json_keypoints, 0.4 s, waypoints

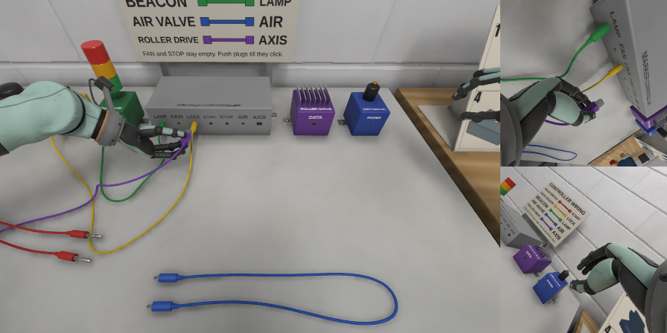R 539 -356 184, 58 28 -76, 69 33 64, 22, tips 13 22 105, 18 56 105, 4 56 105. L 570 138 78, 21 -98 -7, 0 -7 100, 8, tips 13 -28 105, 18 -49 105, 4 -49 103. Base. Head 0 34. Camera 212 -2 407, 65 0 -76, 0 -100 0
{"right": {"points": [469.6, -389.8, 276.2, 524.7, -362.5, 171.1, 553.4, -348.8, 197.9], "thumb": [12.9, 22.0, 104.7], "index": [17.9, 56.1, 105.4], "middle": [3.7, 56.2, 105.5]}, "left": {"points": [545.1, 255.5, 86.5, 570.3, 137.5, 92.6, 570.2, 139.5, 64.3], "thumb": [13.1, -27.6, 104.5], "index": [17.7, -48.7, 105.4], "middle": [3.9, -48.5, 103.4]}, "base": [0.0, 0.0, 0.000], "head": [0.000, 0.602]}

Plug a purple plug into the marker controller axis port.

{"right": {"points": [469.4, -388.8, 276.6, 524.8, -361.6, 171.6, 553.0, -348.0, 198.0], "thumb": [13.6, 22.4, 104.7], "index": [18.2, 56.0, 105.4], "middle": [3.7, 56.1, 105.1]}, "left": {"points": [544.8, 256.1, 86.5, 570.1, 138.3, 88.6, 570.0, 139.7, 68.7], "thumb": [14.1, -37.8, 101.5], "index": [17.3, -42.2, 103.2], "middle": [4.0, -44.5, 101.4]}, "base": [0.0, -81.6, 0.001], "head": [0.000, 0.600]}
